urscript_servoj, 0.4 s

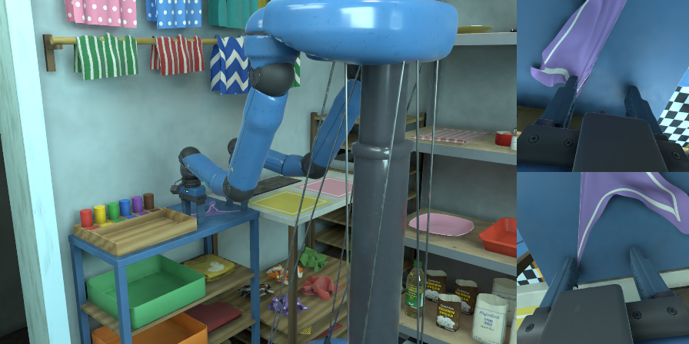R joints -12 20 82 2 -102 -77, 546 -106 743, 0 4 -100, 100 0 0, 70. L joints -13 21 81 1 -101 -77, 552 104 743, 1 -3 -100, -100 0 -1, 65. Torso joints 598. Base. Camera -748 1151 1323, 66 -71 -24, -73 -68 -1
servoj([-0.2116, 0.3498, 1.4372, 0.0434, -1.7786, -1.3466]) # right
rq_move(65) # right
servoj([-0.2216, 0.3609, 1.4207, 0.0247, -1.7640, -1.3429]) # left
rq_move(80) # left
set_torso([0.598])
set_base([0.000, 0.000, 0.0000])

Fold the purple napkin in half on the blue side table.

servoj([-0.2091, 0.3367, 1.4536, 0.0435, -1.7821, -1.3488]) # right
rq_move(57) # right
servoj([-0.2220, 0.3470, 1.4363, 0.0269, -1.7778, -1.3422]) # left
rq_move(38) # left
set_base([0.000, 0.000, -0.0002])
